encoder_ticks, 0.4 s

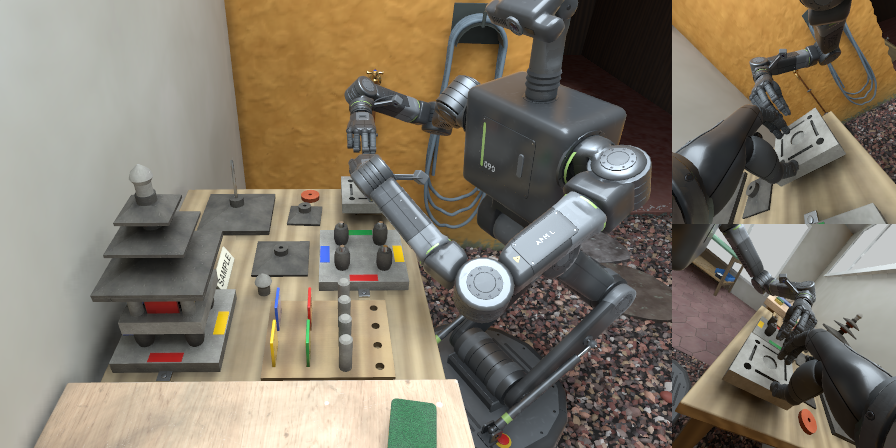R joints 144 134 -119 130 125 -79 -54, 251 -320 93, 20 41 -89, 41 79 46, 36, tips 15 21 125, 24 73 125, 6 72 125, -10 40 66, -22 39 60. L joints 70 6 -68 97 101 -57 -39, 308 -204 92, -19 -41 -89, 39 80 -45, 44, tips 15 -17 124, 24 -76 125, 7 -76 125, -10 -40 66, -22 -39 60. Torso joints 216. Base. Camera 857 695 700, -37 -74 -56, -89 45 0
3686,3569,689,3532,3468,1150,1430,36,15,21,125,24,73,125,6,72,125,-10,40,66,-22,39,60,2848,2111,1274,3154,3199,1403,1608,44,15,-17,124,24,-76,125,7,-76,125,-10,-40,66,-22,-39,60,216,0,0,2048

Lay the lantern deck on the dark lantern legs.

3661,3560,683,3524,3479,1163,1398,37,15,21,125,24,73,125,6,72,125,-10,40,66,-21,39,59,2841,2110,1273,3147,3203,1400,1592,43,15,-17,124,24,-76,125,6,-75,125,-10,-40,65,-21,-39,59,215,0,0,2048
